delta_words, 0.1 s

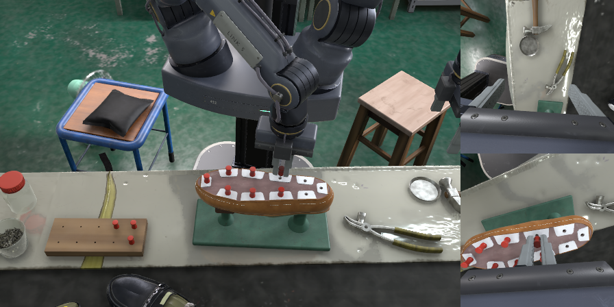R 108 707 601, 0 100 0, 97 0 -23, 11. L 434 631 650, 0 100 0, -4 0 -100, 110. Base. Camera 886, 0 74 67, 100 0 0

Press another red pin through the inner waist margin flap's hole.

R down 14 tipaway 0 close 11 L tipaway 0 B500500500
